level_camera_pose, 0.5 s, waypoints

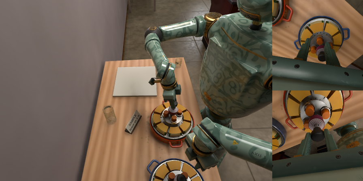R 139 658 494, 24 97 -6, 26 0 96, 32. L 172 640 213, 0 100 0, 32 0 -95, 36. Base. Camera 867, -5 75 67, 100 7 0
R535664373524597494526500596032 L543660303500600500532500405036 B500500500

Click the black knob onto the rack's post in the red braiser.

R535664374525597494526499597022 L543660303499600500532501405036
